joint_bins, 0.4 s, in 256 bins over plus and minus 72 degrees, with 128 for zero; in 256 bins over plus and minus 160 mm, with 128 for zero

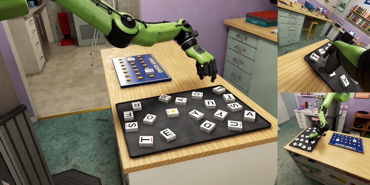R joints 15 47 59 -88 105, 368 -669 944, 0 -16 -99, -52 -84 14, 24, tips 15 20 124, 15 74 125, 6 43 75, -10 41 66. Torso joints 850. Base. Camera -484 -785 1344, 78 39 -48, 42 -91 -7

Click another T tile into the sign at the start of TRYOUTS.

133 131 115 136 137 64 128 128 128 128 128 128 128 128 128 128 128 128 128 128 128 128
